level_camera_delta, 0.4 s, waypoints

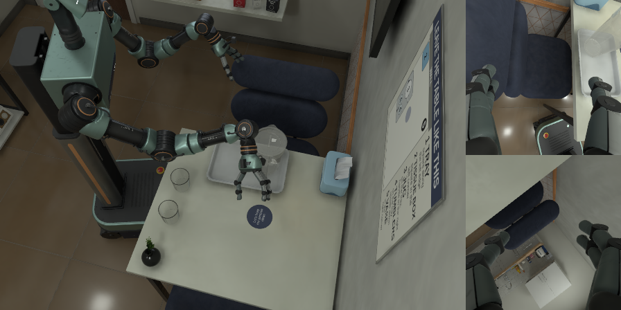R 50 1288 598, 7 51 -86, 77 -57 -28, 98, tips 0 -58 146, 12 57 147, -12 57 147. L -8 1337 1245, 54 78 -32, -25 -20 -95, 126, tips 0 75 145, 12 -74 147, -12 -74 147. Base. Camera 1580, -1 86 51, 100 1 0

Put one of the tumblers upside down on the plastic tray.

R500500500500500500501t500500500i500501501m500500500 L500500500500500500500t500500500 B510536364
